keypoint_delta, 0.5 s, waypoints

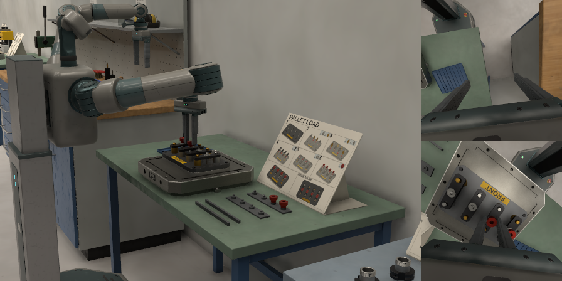R -84 552 2237, 0 100 0, -82 0 57, 29. L -345 309 2864, 0 100 0, -47 0 88, 128. Base. Camera 703, 0 24 97, 100 0 0

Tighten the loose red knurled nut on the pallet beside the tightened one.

R501500500454499508545500491 L500500500 B500500500
